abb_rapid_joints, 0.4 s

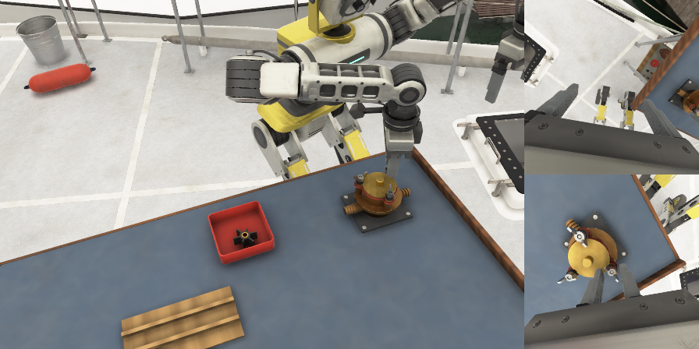R joints 136 35 -120 100 -54 85 5, 416 -158 944, 0 0 -100, -75 66 0, 28. L joints 138 22 -117 74 -47 98 -136, 459 132 1041, 0 0 -100, 0 -100 0, 110. Torso joints 237. Base. Camera 857 -721 1642, -61 34 -72, 55 83 -8
T_ROB_R: MoveAbsJ [136.2,35.3,-119.9,100.5,-54.1,84.8,4.9], vmax, fine, tool0;
T_ROB_R: g_MoveTo 28.3;
T_ROB_L: MoveAbsJ [138.2,22.1,-117.1,73.8,-46.8,98.1,-136.0], vmax, fine, tool0;
T_ROB_L: g_MoveTo 110.0;
Set_torso [237.3];
Set_base [0.0,0.0,0.0];

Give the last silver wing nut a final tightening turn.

T_ROB_R: MoveAbsJ [136.5,35.4,-117.2,96.8,-53.4,89.2,-2.5], vmax, fine, tool0;
T_ROB_L: MoveAbsJ [138.2,22.0,-117.1,73.7,-46.8,98.1,-136.0], vmax, fine, tool0;
Set_base [-0.1,0.0,0.0];
